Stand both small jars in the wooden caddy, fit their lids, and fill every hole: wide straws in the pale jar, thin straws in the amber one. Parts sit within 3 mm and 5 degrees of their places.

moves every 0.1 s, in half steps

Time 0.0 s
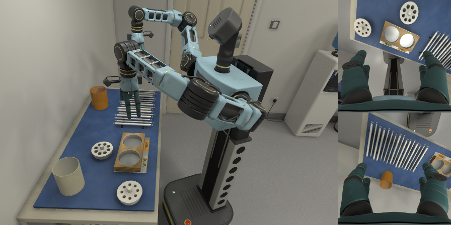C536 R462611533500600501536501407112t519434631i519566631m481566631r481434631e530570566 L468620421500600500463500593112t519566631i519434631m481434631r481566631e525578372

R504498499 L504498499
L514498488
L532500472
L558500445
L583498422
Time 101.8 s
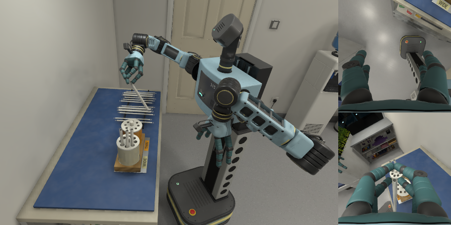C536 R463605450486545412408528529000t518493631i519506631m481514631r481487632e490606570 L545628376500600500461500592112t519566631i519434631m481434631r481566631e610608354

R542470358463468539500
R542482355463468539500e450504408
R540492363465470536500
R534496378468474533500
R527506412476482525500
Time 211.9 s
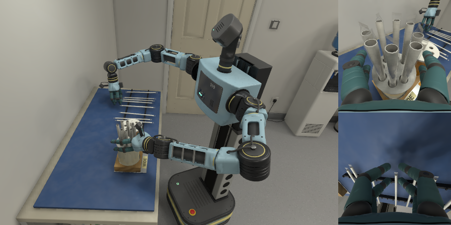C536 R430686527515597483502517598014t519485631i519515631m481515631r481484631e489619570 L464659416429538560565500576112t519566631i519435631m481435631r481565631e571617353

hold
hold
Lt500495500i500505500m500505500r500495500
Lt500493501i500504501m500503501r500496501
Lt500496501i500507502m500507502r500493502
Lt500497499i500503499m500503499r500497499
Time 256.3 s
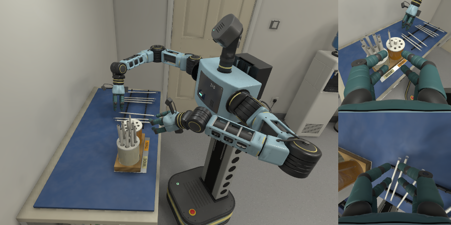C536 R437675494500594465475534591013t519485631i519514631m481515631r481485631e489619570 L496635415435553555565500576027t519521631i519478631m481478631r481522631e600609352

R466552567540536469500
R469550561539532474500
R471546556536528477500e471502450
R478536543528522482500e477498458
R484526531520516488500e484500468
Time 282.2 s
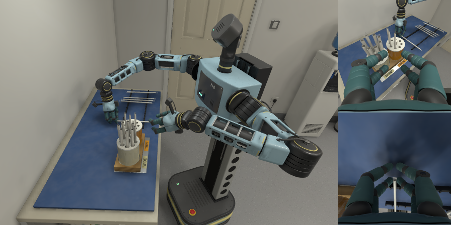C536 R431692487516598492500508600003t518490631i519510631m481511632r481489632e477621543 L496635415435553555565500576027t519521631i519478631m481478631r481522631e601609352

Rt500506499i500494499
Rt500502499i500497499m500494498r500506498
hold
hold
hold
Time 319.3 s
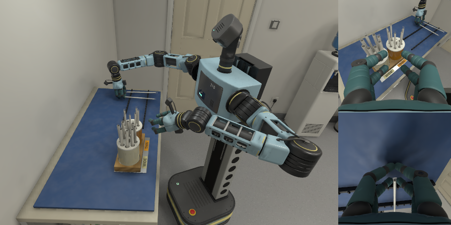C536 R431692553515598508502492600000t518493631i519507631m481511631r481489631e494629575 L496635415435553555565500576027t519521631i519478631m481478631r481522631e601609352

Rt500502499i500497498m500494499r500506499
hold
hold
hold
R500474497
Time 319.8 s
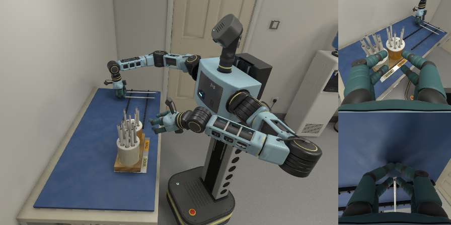C536 R431692553515598508502492600000t518494631i519507631m481510632r481490631e494629575 L496635415435553555565500576027t519521631i519478631m481478631r481522631e601609352

R503448491499498501500
R514416471487488510500
R526398450476476519500
R537384430467466526500
R542378421462460530500
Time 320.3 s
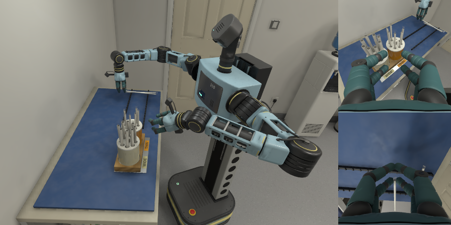C536 R434673544503600496488504599000t518494631i519507631m481510632r481491631e499624580 L496635415435553555565500576027t519521631i519478631m481478631r481522631e601609352

R544376414460458531500
R544378411458458532500
R542382407458458532500
R542386404458458532500
R538390400458458532500
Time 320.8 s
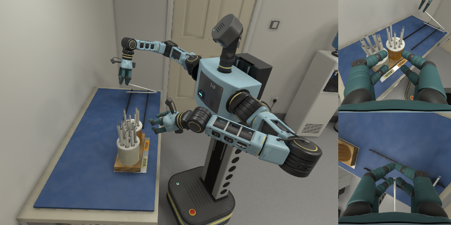C536 R442648524485593466455524586000t518494631i519507631m481510632r481491631e508617587 L496635415435553555565500576027t519521631i519478631m481478631r481522631e600609352

R536394396457458533500
R535400392458460535500
R532404389457460536500
R532408386457460536500
R530414385457460536500
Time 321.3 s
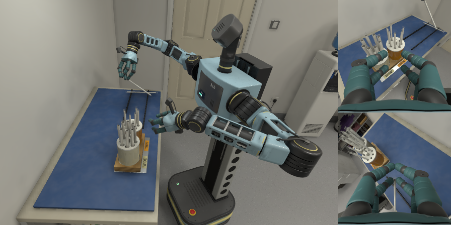C536 R448626499477573436425529560000t518494631i519507631m481510632r481491631e508616587 L496635415435553555565500576027t519521631i519478631m481478631r481522631e600609352

R529420383457460536500e470506479
R527424382455460535500e464510477
R529430381455460535500e458514471
R529438378455462535500e451518461
R529444378454464536500
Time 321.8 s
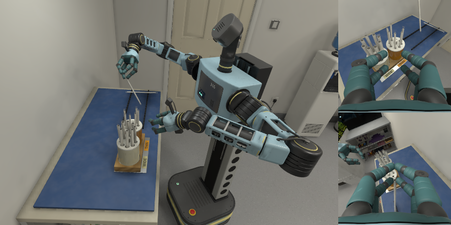C536 R454611473484545412406520527000t518494631i519507631m481510632r481491631e500619581 L496635415435553555565500576027t519521631i519478631m481478631r481522631e600608352

R529448378453464535500
R526454386455466532500
R523462398461470529500
R518478423469478523500
R512494450479486516500
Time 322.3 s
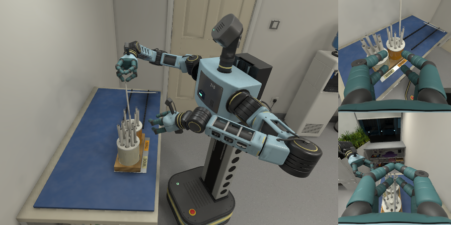C536 R459603451499517401400502502000t518494631i519507631m481510632r481491631e489626569 L496635415435553555565500576027t519521631i519478631m481478631r481522631e601609352

R507502476
hold
hold
hold
hold
R500502503
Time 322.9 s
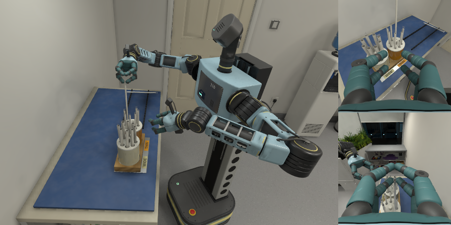C536 R459603449500514401400500500000t518494631i519507631m481510632r481491631e488628566 L496635415435553555565500576027t519521631i519478631m481478631r481522631e601609352

R500504503500498497500
R500508503
R501512501
R501518501
R503526503
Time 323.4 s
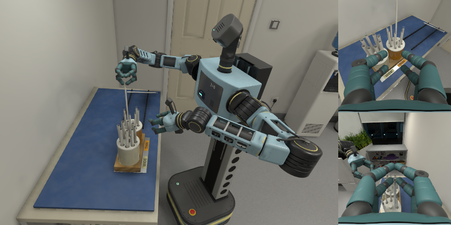C536 R459606449501514401400501499000t518494631i519507631m481510632r481491631e488629567 L496635415435553555565500576027t519521631i519478631m481478631r481522631e601609352

R503540503
R503556500
R503576500
R503592500
R503600500e520532514
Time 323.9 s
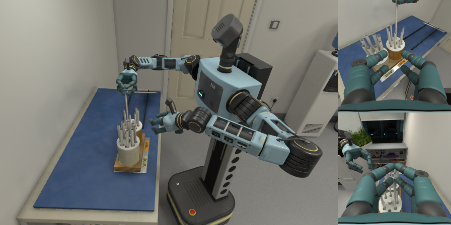C536 R459621449501514401400502499000t518494631i519507631m481510632r481491631e491634569 L496635415435553555565500576027t519521631i519478631m481478631r481522631e601609352

R503598500
R503582500
R503562500
R501536501
hold
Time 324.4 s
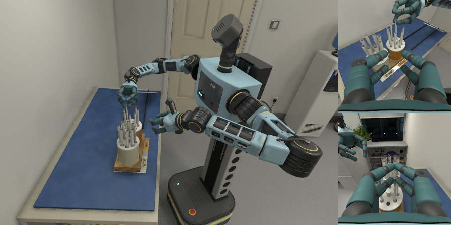C536 R459635449501514401400502499000t518494631i519507631m481510632r481491631e494640570 L496635415435553555565500576027t519521631i519478631m481478631r481522631e601609352

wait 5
R503498503
hold
hold
hold
hold
Rt500499500i500500499m500497499r500502499
Rt500495500i500504500m500501499r500498499
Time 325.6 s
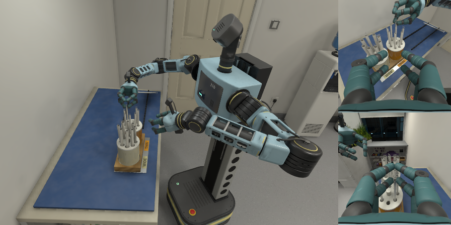C536 R459636449501514401400501499000t518493631i519508631m481510632r481490631e494640570 L496635415435553555565500576027t519521631i519478631m481478631r481522631e601609352

Rt500492500i500506500m500504499r500496500
Ri500506501r500496500
Rm500503500
Ri500502500
hold
R501498504
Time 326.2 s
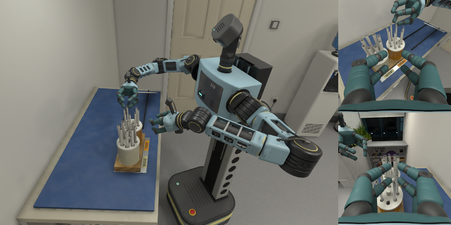C536 R459636449501514401400501499012t519486631i519514631m481514631r481486631e494640570 L496635415435553555565500576027t519521631i519478631m481478631r481522631e601609352

R500496523501502499500
R497498547506506494500
R489512578515514484500
R479532599525522474500
R473544615532530467500
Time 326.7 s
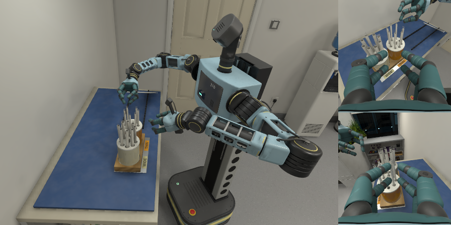C536 R456639463494524403401511509012t518486631i519514631m481514631r481486631e500634579 L496635415435553555565500576027t519521631i519478631m481478631r481522631e601609352

R468552622536534463500
R467556627539534460500
R466556628539534460500
R466556631540536461500
R466558631542536460500
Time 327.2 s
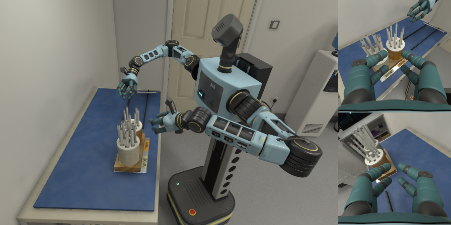C536 R449651490482553417414532539012t519486631i519514631m481514631r481486631e512616589 L496635415435553555565500576027t519521631i519478631m481478631r481522631e601609352

R464558632540536458500
R464558632539536457500
R464558632539536457500
R464560632539536457500
R466560634540536458500
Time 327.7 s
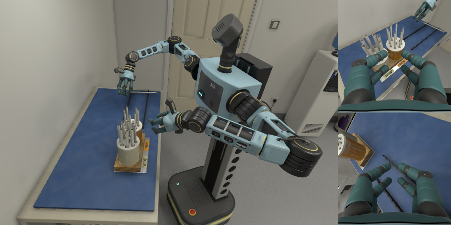C536 R441664519484578440440541569012t519486631i519514631m481514631r481486631e516610591 L496635415435553555565500576027t519521631i519478631m481478631r481522631e600609352

R466560634540536458500
R467558635539536457500
R466558636537536458500
R467558638537538458500
R469558639537538458500
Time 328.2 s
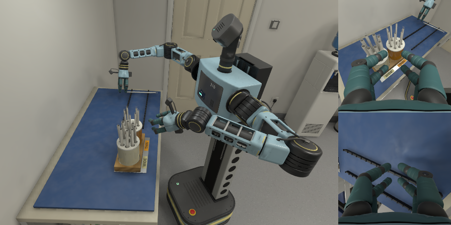C536 R434677549498594465474533591012t519486631i519514631m481514631r481486631e510620588 L496635415435553555565500576027t519521631i519478631m481478631r481522631e601609352

R473552632535538461500e447568457
R478548618532534464500e445554450
R485536591526526473500
R489526564519518480500
R496514535514510488500
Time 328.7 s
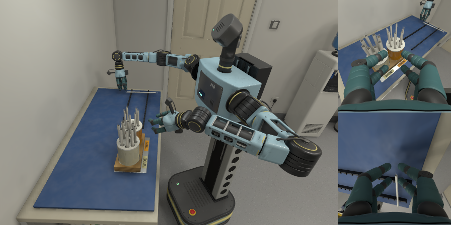C536 R430686571514597480500520598012t519486631i519514631m481514631r481486631e499630579 L495635415435553555565500576027t519521631i519478631m481478631r481522631e601609352

hold
R503502503504502499500
hold
hold
R507506493507496501500
R511512488513492501500
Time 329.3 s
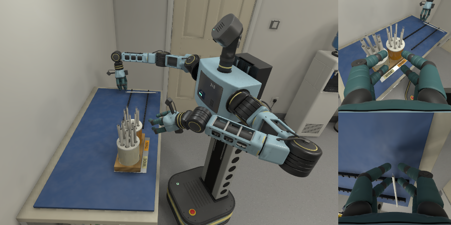C536 R430687572515597483501517599012t519486631i519514631m481514631r481486631e498631578 L496635415435553555565500576027t519521631i519478631m481478631r481522631e601609352

R515516487516490501500
R514516488511490500500
R510514493
R508514497503498500500
R507512498
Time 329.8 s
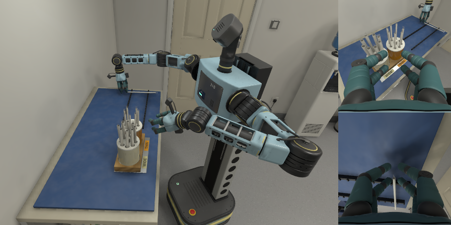C536 R432690570516598492496509599012t519486631i519514631m481514631r481486631e499632579 L496635415435553555565500576027t519521631i519478631m481478631r481522631e601609352

R507510498
R504506499
hold
hold
hold
R503500500
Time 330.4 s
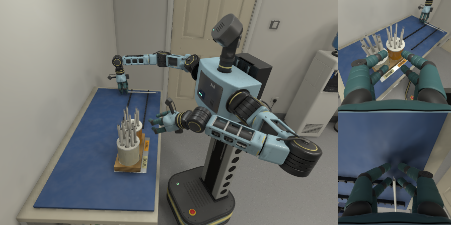C536 R432692570516598492496509600012t519486631i519514631m481514631r481486631e500632579 L496635415435553555565500576027t519521631i519478631m481478631r481522631e601609352

hold
hold
R503500500
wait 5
R503498497
hold
hold
